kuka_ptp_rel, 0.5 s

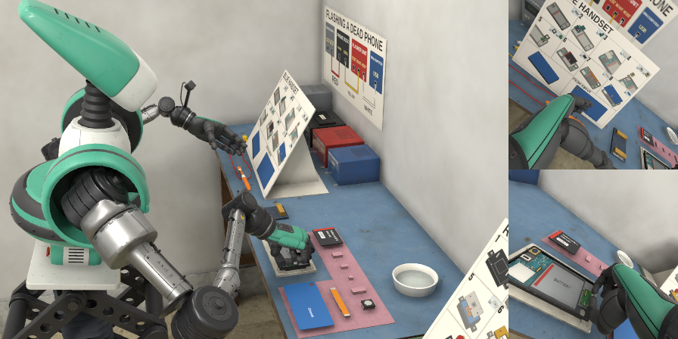R joints 52 40 -65 125 13 -87 73, 474 -69 17, 14 3 -99, 99 -4 13, 0, tips 17 36 106, 19 56 108, 7 44 69, -10 41 61, -22 40 55. L joints -35 39 57 125 96 -59 50, 392 400 142, 38 -82 -42, -80 -52 30, 96, tips 15 12 123, 21 -106 124, 4 -106 125, -13 -107 122, -28 -104 102. Torso joints 204. Base. Camera 172 -1289 842, 16 90 -42, 98 -19 -4

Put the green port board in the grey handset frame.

R: PTP_REL {A1 -0.41, A2 0.19, A3 -0.24, A4 -0.01, A5 -0.46, A6 0.37, A7 0.22}
